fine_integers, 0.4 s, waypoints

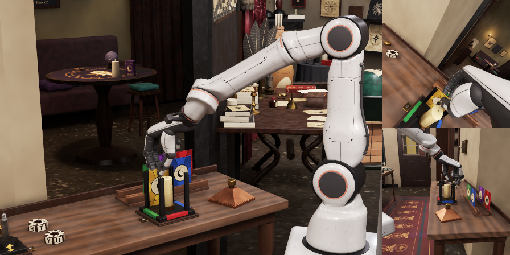R 574 -144 126, 11 -2 -99, 84 -53 11, 0, tips 24 62 172, 30 85 175, 4 81 172, -14 57 93, -31 56 84. Camera 29 1544 664, 25 -94 -22, -97 -25 -1
57354,-14387,12637,26749,14900,1366,0,2432,6172,17244,2980,8451,17517,448,8062,17239,-1385,5735,9338,-3052,5574,8435

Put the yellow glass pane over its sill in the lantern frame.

57341,-14387,12563,26751,14898,1363,752,2219,5252,17521,3303,8733,17753,922,8555,17706,-1384,5736,9152,-2996,5624,8258
